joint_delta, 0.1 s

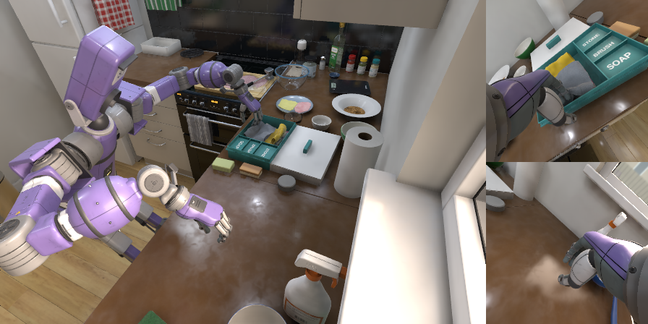R joints 141 56 -96 106 73 -68 49, 587 -210 133, 9 1 -100, 99 9 9, 28, tips 15 25 124, 21 69 125, 4 69 125, -13 69 121. L joints 106 81 -62 97 88 -74 3, 500 421 63, -14 3 -99, -97 21 14, 34, tips 15 -22 125, 21 -71 125, 4 -71 126, -12 -72 122. Torso joints 369. Base. Camera 812 -594 754, -25 71 -66, 96 29 -5

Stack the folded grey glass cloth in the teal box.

R500500500500500500500501t500499500i500500500m500501500 L516491513494501472501501t500501500i500501500m500499500r500500500 B500500500
